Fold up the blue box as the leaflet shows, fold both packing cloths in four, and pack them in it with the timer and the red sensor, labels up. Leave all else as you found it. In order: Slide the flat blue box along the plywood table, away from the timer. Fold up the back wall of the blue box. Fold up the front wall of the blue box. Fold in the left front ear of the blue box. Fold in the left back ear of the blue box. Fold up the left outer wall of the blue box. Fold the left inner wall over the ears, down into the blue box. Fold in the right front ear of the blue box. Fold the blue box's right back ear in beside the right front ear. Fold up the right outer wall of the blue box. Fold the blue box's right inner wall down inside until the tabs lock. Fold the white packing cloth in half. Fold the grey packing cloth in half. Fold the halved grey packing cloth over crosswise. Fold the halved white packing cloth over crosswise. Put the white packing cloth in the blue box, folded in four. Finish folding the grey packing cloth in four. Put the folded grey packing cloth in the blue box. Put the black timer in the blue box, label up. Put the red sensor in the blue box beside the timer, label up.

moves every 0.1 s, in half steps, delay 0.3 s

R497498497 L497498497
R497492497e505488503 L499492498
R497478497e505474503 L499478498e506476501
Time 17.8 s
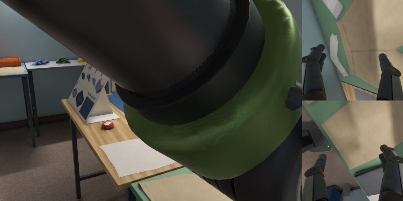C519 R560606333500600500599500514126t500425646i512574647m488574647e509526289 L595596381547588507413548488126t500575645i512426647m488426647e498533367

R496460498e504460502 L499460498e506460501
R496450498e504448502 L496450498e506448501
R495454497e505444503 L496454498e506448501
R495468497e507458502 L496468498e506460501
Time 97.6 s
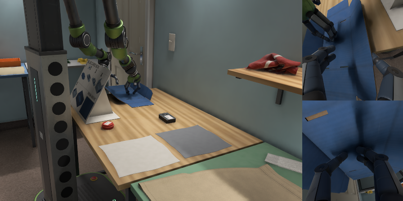C519 R465635679480593530404488473027t500477647i512525651m488517646e451536585 L428628691551568447414545476082t500550645i512451647m488450647e389545652

Rt500495501i500485495 Lt500498500
Rt500497501i500488496
Rt500499501 Lt500499500
Rt500500501 Lt500499500
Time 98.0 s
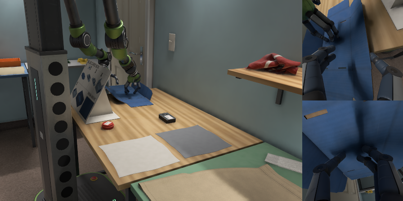C519 R465635679481593531404489473030t500474647i512526649m488517646e451536584 L428627691551568447414545476081t500549646i512451647m488450647e388545651

Rt500501500
R500512490t500502500i500499500 Lt500499500
R499514489t500502500
R498516486t500503500
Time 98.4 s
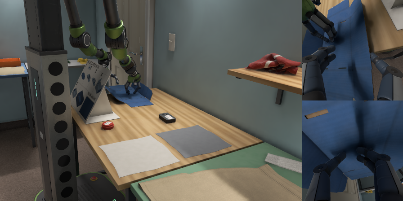C519 R465635680481593531404489473024t500476647i512517646m488517646e451536584 L428627691551568447414545476083t500550646i512451647m488450647e388545651

R497520485t500504500
R496520482 L503494500502500501500
Rt500505499 L507486500503498502500
Rt500505499 L510480500506498502500
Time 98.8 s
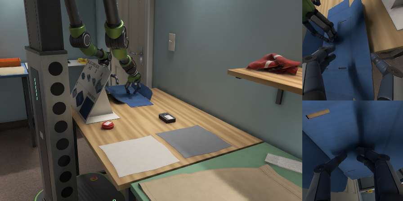C519 R466635680481593532404490473021t500478646i512517646m488517646e451536584 L428627691551568447414545476083t500551646i512451647m488450647e388545651

Rt500506499 L514478501t500498500
L514480501506498502500
Rt500505500 L517482501506498502500t500496500
L517482501506496502500
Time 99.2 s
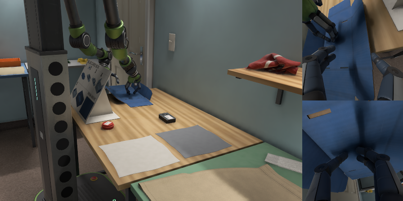C519 R466636679481593532404490473019t500481646i512517646m488517646e451536584 L430625691551570449414545476085t500553646i512451647m488450647e388545649

L519484502506496502500t500494500
Rt500504500 L522484501505496504500
L522486501506496505500t500494500
L522488501506496505500t500494500
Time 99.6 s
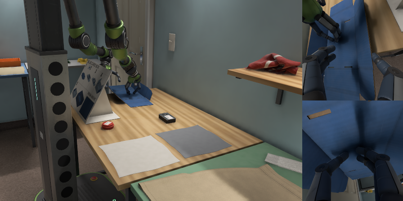C519 R466636679481593532404490473017t500482646i512517646m488517646e451536584 L432622691550572452414545476086t500553645i512451647m488450647e388546647

L522490501506496505500
L522492501506496505500
L522494501507496508500
Rt500502500 L523494503507496508500
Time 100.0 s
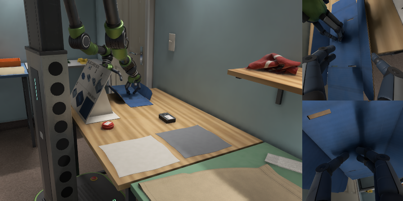C519 R466636679481593532404490473016t500483646i512516646m488517646e451536584 L435620692549575456413543476084t500551645i512451647m488450647e389546646

Ri500500501 L523496503506496505500t500494501
L525496504506496505500
L526498502506496505500
L520498503
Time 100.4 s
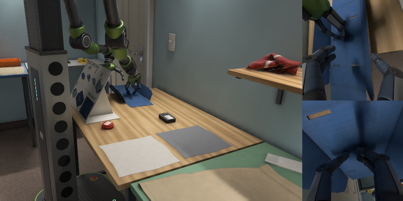C519 R466636679481593532404490473016t500483646i512516646m488517646e451536584 L438620693547579460412540476084t500551645i512451647m488450647e390546646

Rt500501500i500501501
hold
Ri500502501 Lt500496501
hold
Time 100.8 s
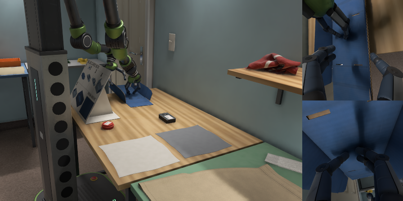C519 R466636679481593532404489473016t500483645i512516646m488517646e451536584 L441619694545581462411538475082t500550645i512451647m488450647e391546646

Lt500497500
L506500499
R497518488 L510500503503498500500
R500520487t500501500i500503501 L518500506503498502500
R501522488t500500501 L521500509505498504500
R503522490t500499500 L524502508505498504500
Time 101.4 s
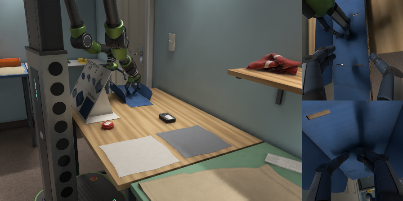C519 R466636679481593531404489473016t500483645i512516646m488517646e451535585 L442619694545581463411538475083t500551645i512451647m488450647e391546646

L524504508505498504500
Rt500497501 L524504508506498505500
L523506510506498505500
Rt500496502i500500502 L524508508505496506500
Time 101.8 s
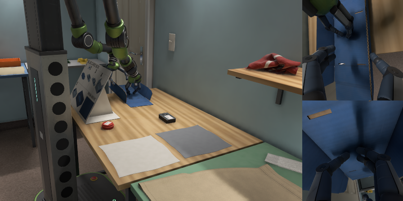C519 R466636679480593531404488473015t500485644i512518646m488517646e452534586 L445620695544583465410537475083t500551645i512451647m488450647e393545648

L524510508505496506500
Rt500495502 L521510509505498506500
Rt500494503i500499503 L521512509505498504500
L521512509504498505500
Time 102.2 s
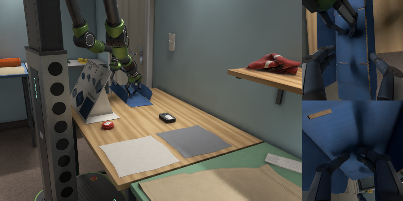C519 R466636680480593531404488473015t500485644i512518646m488517646e452534587 L449621696541586468409534475083t500551645i512451647m488450647e396544650

Rt500493503 L521514509504498505500
L517514508
Rt500493503 L512510507503500502500
Ri500500502 L508506503t500497501
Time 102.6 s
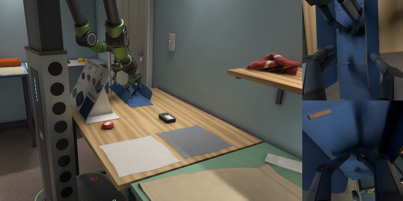C519 R466636679480593531404488473015t500484645i512517647m488517646e452534587 L452623698538588470409531474083t500551645i512451647m488450647e399542652

Rt500492503
hold
hold
Rt500491502 L506506505
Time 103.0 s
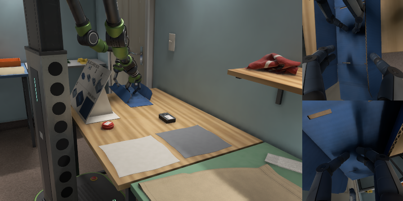C519 R466636679479593531405487473015t500484645i512517647m488517646e452534587 L453623698537589471408530475084t500552646i512451647m488450647e400542653

L508508506t500495500
Rt500490503 L511510506
Rt500490503i500500501 L511512506
hold
Rt500489503
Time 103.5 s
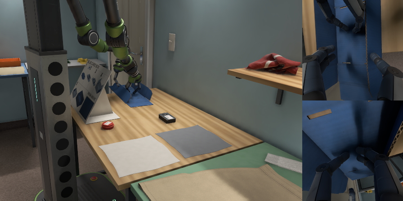C519 R466636679479593530405487473016t500484645i512516647m488517646e452534587 L453624698536589471408529474085t500552645i512451647m488450647e401541654

Lt500493501
hold
Lt500492501
Rt500488503
Ri500501500
Lt500491501
Rt500487503
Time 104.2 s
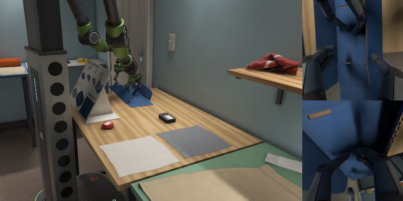C519 R466636679478593530405487473015t500484645i512517647m488517646e452534587 L453624698536589471408528474085t500553645i512451647m488450647e402541654

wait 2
Rt500486504 Lt500490502
Rt500485504
hold
Ri500500499 Lt500490501
Rt500484504
hold
Rt500483504 Lt500490500
Rt500482504i500506501
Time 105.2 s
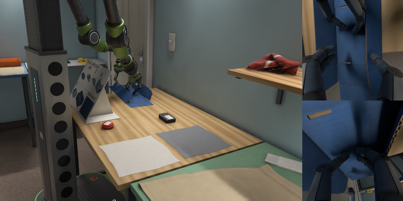C519 R466636680479593530405487473013t500485644i512514646m488517646e452534587 L453624699535589471408528474084t500552646i512451647m488450647e402541655

Rt500481505i500507502
Rt500480505i500508502
hold
Rt500479505i500510503
hold
Rt500478505i500512503
Rt500477505
Ri500513503
Rt500477505i500514503
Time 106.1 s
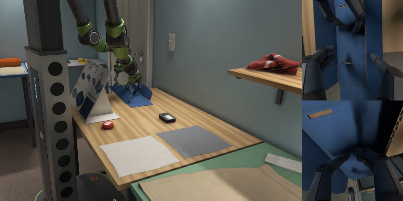C519 R467636680479593531405488472014t500484644i512512645m488517646e452534587 L453624699536589471408529474083t500551646i512451647m488450647e401541654

Ri500515503
Rt500477505i500515503
Rt500477505i500515503
Ri500514503
Rt500478505
hold
Ri500513502
Rt500479505
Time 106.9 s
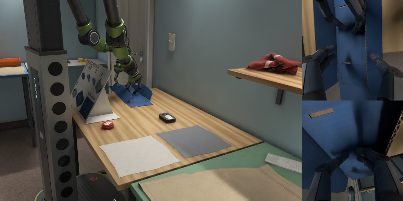C519 R467636680480593531405488472018t500482645i512516647m488517646e452534587 L453624699536589471408529474083t500551646i512451647m488450647e401541654

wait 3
Rt500479504
Ri500511501
hold
hold
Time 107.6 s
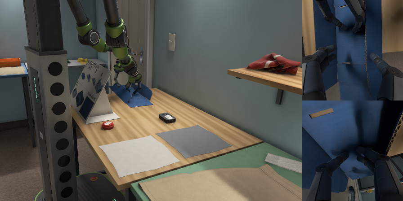C519 R467636680480593531404489473018t500482646i512518647m488517646e452534587 L453624698535589471408528474084t500551645i512451647m488450647e402541654

Ri500510501
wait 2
L497498500500500493500
Ri500509500 L488490499
Rt500480503 L478484496499502492500
Ri500505500 L474480495499502492500
Ri500501500 L470480492497502490500
Ri500496500 L468482493495502491500t500499500
Rt500482504i500493499 L468482493495504491500t500501500
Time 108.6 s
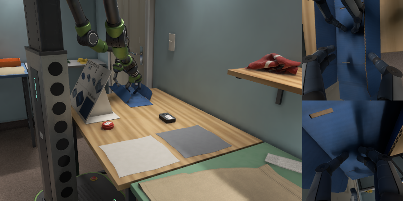C519 R467636680480593531404488473022t500481646i512524647m488517646e452534587 L451622698538588471408531475077t500545646i512451647m488450647e398543651

Ri500493499 L468482496495506491500t500503500
Rt500484504i500494499 L469480494496506489500t500504500
L469478494496506489500t500504500
Rt500485504i500497500 L472476494497508490500t500503500
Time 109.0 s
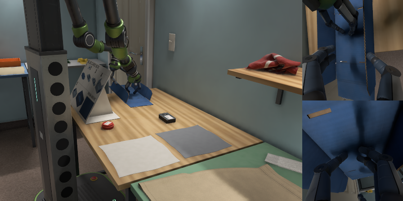C519 R466636680481593532404490473022t500480645i512521647m488517646e452535586 L445618697542585468410535475077t500545646i512451647m488450647e393545648

L475474496497510490500t500503499
L482474501500512490500
Rt500486504 L485476503500514490500
L488478506500514493500t500501500
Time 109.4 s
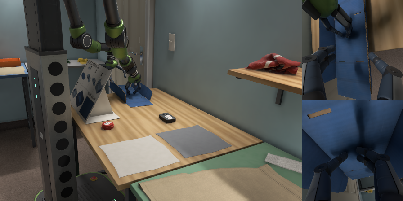C519 R466636680481593532404490473020t500480646i512517647m488517646e451535586 L440614696546581464411541479082t500550646i512451647m488450647e390546645

Rt500487505 L492480507500514493500
L495486506501510496500
Rt500488504
Ri500501500
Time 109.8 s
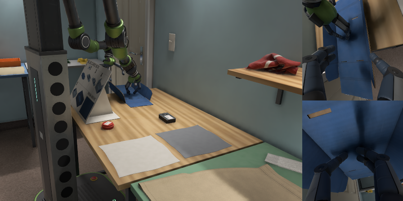C519 R466636680481593532404490473020t500480646i512517647m488517646e451535586 L437610696547579461412545485083t500551645i512451647m488450647e389546645

Ri500501500
hold
hold
Rt500487503 L489502511504500501500t500497500i500501500m500501500
Rt500488503 L475506523506500502500t500491500i500505500m500505500
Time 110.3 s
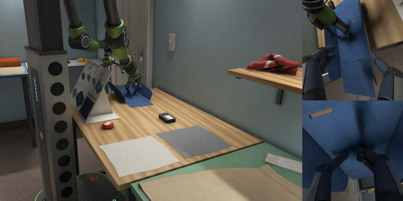C519 R466636680482593532404490473018t500482646i512516647m488517646e451535586 L437609697547578459412547488084t500552645i512451647m488450647e389546645

L463510532510500503500t500495500i500504500m500504500
L461514531510502503500t500495500i500504500m500504500
L464516528512500504500i500504500m500504500
L468518526510500503500t500494500
L473520522510500503500t500486498i500510499m500510499
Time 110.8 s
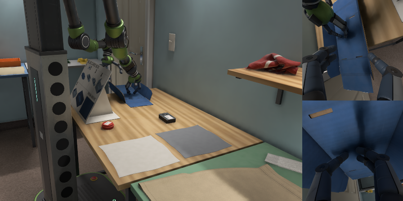C519 R466636680481593532404490473018t500482646i512517647m488517646e452535586 L433610700547580462412546490074t500545645i512454647m488454647e388546645

L477522520510500503500t500495500i500505500m500505500
Rt500489503 L481526518512500504500i500505500m500505500
L483530515510498503500t500497501i500503500m500503500
L485534513510498503500t500498501i500503500m500503500
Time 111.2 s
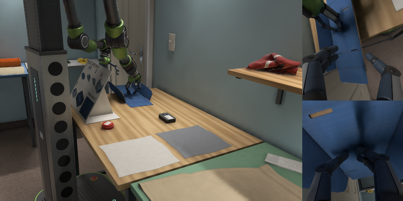C519 R466636680481593532404490473018t500482646i512517647m488517646e452535586 L427613705545583467411546493057t500536644i512461646m488461646e387546645

L486538512510498503500t500496500i500504500m500504500
L490540510510500503500t500488497i500510498m500510498
L497540508510500503500t500499500i500501500m500501500
L519530512512504501500t500491498i500507499m500507499
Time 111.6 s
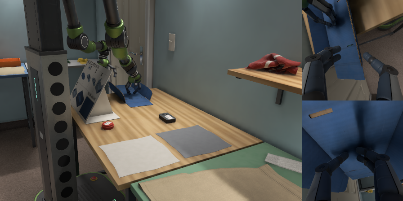C519 R466636680481593532404490473018t500482646i512517647m488517646e452535586 L424619708544586473411544495051t500534646i512465647m488465647e386547645

Rt500490503 L541518519510510500500t500504501i500499501m500500501
L554504521513518500500
L557496518513524500500
L548492509511528499500t500503501
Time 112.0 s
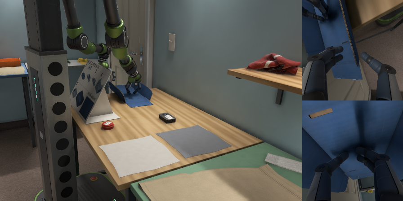C519 R466636680481593532404490473018t500481646i512516647m488517646e452535586 L424624710543587477410544499038t500526644i512471646m488471646e387546645

L540492503510530497500
L534496496510532497500
L529498492510532497500t500499500
Rt500491503 L527498488507532498500t500498500
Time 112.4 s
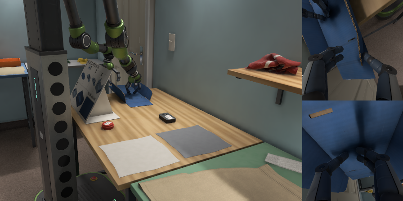C519 R466636680481593532404490473018t500482646i512517646m488517646e452535586 L433624712540589477411544514046t500533646i512470647m488470647e390545648

L523498487507532498500
L519498485507532498500t500497499
L516498482506532495500
L517496481505532494500t500497499
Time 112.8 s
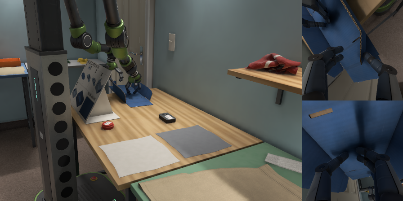C519 R466636680481593532404490473018t500482646i512517646m488517646e452535586 L438624711537589474416544533046t500533646i512470647m488470647e392545647

L517496481505532494500
L516496479505532494500
L514496478505532494500t500498500
L514496478504532495500
